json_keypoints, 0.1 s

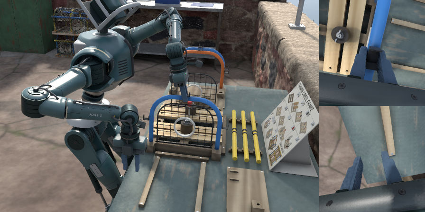R 264 -463 121, 2 0 -100, 100 -4 2, 34. L 421 -136 265, 26 -1 -97, -3 -100 0, 19. Base. Camera 512 -1406 826, -14 89 -43, 99 17 2
{"right": {"points": [261.6, -462.3, 240.7, 236.6, -461.5, 120.3, 290.4, -463.6, 121.2]}, "left": {"points": [389.9, -134.7, 381.1, 420.3, -155.2, 265.2, 421.5, -116.4, 265.1]}, "base": [0.0, 0.0, 0.000]}

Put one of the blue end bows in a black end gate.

{"right": {"points": [261.6, -462.1, 240.9, 236.6, -461.3, 120.5, 290.4, -463.4, 121.4]}, "left": {"points": [389.9, -134.7, 376.2, 420.6, -146.6, 260.3, 421.3, -125.1, 260.2]}, "base": [0.0, -0.3, 0.000]}
